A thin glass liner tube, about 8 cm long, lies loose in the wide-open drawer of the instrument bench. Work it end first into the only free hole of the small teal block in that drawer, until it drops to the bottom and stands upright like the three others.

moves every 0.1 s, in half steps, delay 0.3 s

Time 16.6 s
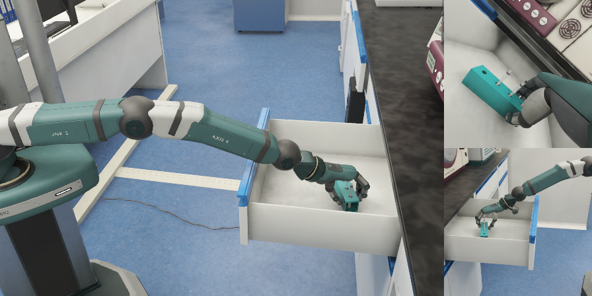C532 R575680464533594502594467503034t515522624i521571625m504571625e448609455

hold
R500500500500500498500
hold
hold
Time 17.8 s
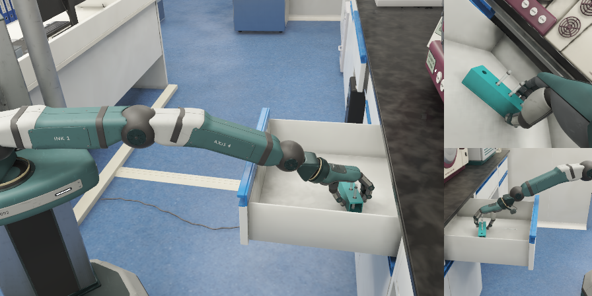C532 R577680463533594502594467502038t515520625i521573625m504573625e448614455

hold
hold
R500498498t500495500i500505500m500505500
R496490482500504504500t500483500i500516500m500517500
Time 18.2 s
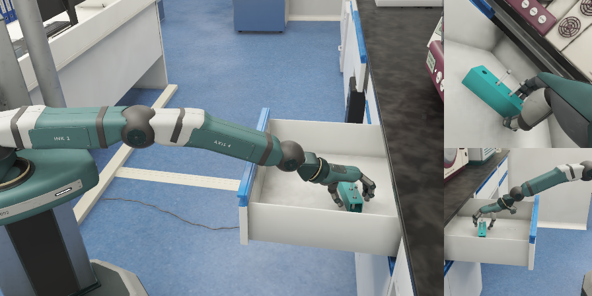C532 R577680463534594502594466502052t515514625i522580625m504580625e448614455

R491480462502506510500t501477499i500524499m500524500
R475470454504510520500t500481499m500521500
R457468457506512530500t500488498
R446464471507510534500
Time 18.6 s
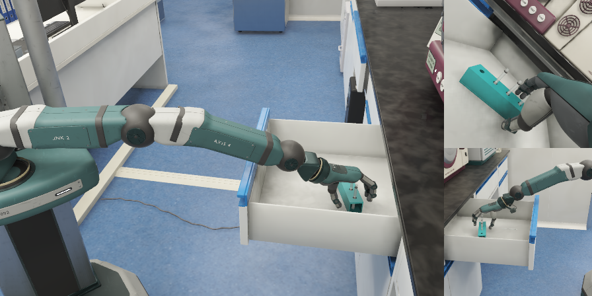C532 R576678461532595501595468501071t515504625i522590626m504590626e448613454

R438470483507510536500i500501500
R434476497509510538500
R430482505507508538500
R428490515507506538500
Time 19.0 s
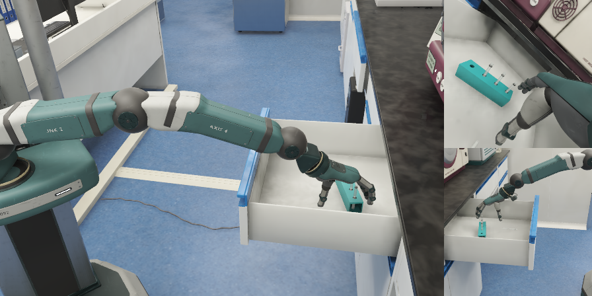C532 R567672454513599504599488493096t515488623i522605624m504606626e447602451

R426496523507506538500
R426508529505504534500
R431516533502502530500
R446520529500498522500
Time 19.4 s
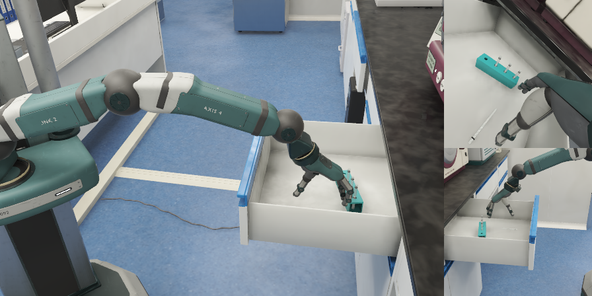C532 R552669455488599509598514487096t515488623i522606624m504607626e444591451

R466516521500498514500
R484510510
R494504504
hold
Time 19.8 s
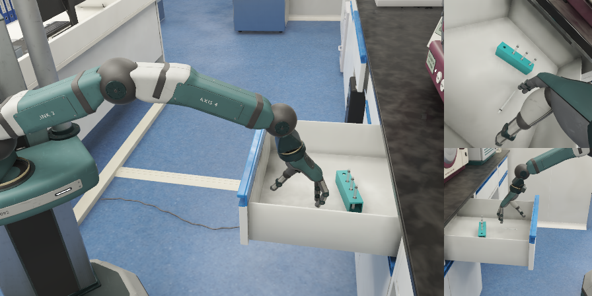C532 R539672461470595511594531487096t515488623i522606624m504607626e443585454

hold
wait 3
R498510502
R498520504
R498526504
